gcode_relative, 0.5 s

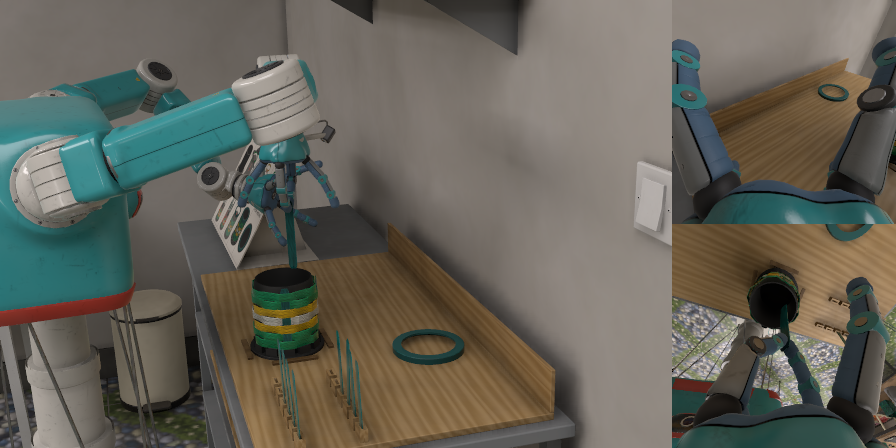R 393 -140 1096, 0 -1 -100, -52 -85 0, 0, tips 0 -4 123, 80 0 119, 0 6 124, -80 0 119. L 511 141 1012, 70 -70 -14, -43 -57 70, 126, tips 0 94 109, 92 0 111, 0 -94 110, -95 0 109. Base. Camera -1 -1533 1492, 31 91 -29, 94 -34 -4

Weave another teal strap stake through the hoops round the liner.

T1 G91 G1 X-0.3 Y58.4 Z-9.8 A0.3 B0.2 C15.8 S0.0
